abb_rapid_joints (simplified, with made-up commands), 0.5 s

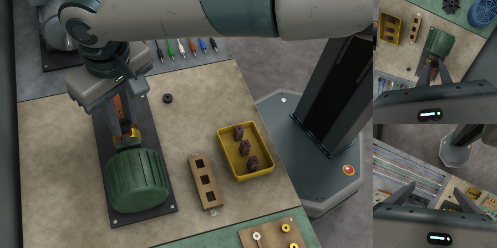R joints 125 64 -80 138 -48 104 -99, 323 -301 399, 0 0 -100, 0 100 0, 128. L joints 110 5 -126 67 -56 69 154, 714 18 194, 0 0 -100, 97 24 0, 25. Torso joints 729. Camera 809 380 763, -29 -45 -85, -85 52 2
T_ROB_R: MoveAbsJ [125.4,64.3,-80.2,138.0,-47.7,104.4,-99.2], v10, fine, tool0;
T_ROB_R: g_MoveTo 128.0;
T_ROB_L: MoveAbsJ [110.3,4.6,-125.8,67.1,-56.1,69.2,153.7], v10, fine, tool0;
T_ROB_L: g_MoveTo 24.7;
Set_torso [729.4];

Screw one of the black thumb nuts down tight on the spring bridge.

T_ROB_L: MoveAbsJ [106.2,7.0,-117.0,66.8,-64.6,74.5,93.8], v80, fine, tool0;
T_ROB_L: g_MoveTo 0.0;
